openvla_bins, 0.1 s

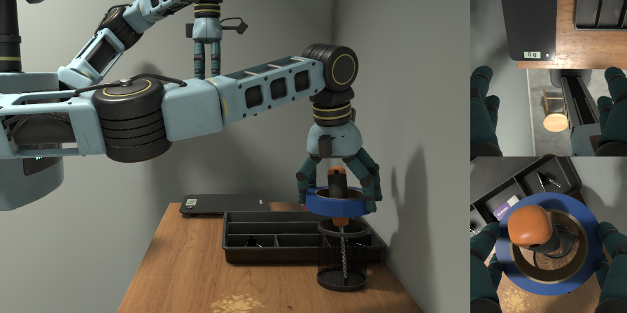R 175 64 852, 16 91 39, 87 7 -50, 98, tips 19 -56 133, 19 58 132, -19 58 132, -19 -58 132. L -62 -181 1169, 0 99 17, 0 17 -99, 112, tips 19 66 131, 19 -66 131, -19 -66 131, -19 66 131. Camera 1250, -1 -99 -17

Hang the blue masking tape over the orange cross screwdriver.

128 130 122 128 128 128 190 128 128 128 128 128 128 128 128 128 128 128 128 128 128 128 128 128 128 255 128 128 128 128 128 128 128 128 128 128 128 128
